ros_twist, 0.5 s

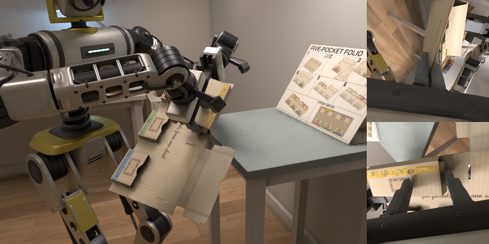R 443 7 970, -17 71 -68, 2 -69 -73, 55. L 377 111 1005, 5 -85 -53, 15 -52 84, 1. Camera 817 -555 1191, -57 75 -33, 81 59 -6

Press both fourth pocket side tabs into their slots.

right_twist: {linear: {x: 0.001, y: 0.010, z: -0.005}, angular: {x: 0.00, y: 0.00, z: 0.00}}
right_gripper: {position: 0.050}
left_twist: {linear: {x: 0.001, y: -0.001, z: -0.002}, angular: {x: 0.00, y: 0.02, z: 0.02}}
left_gripper: {position: 0.000}
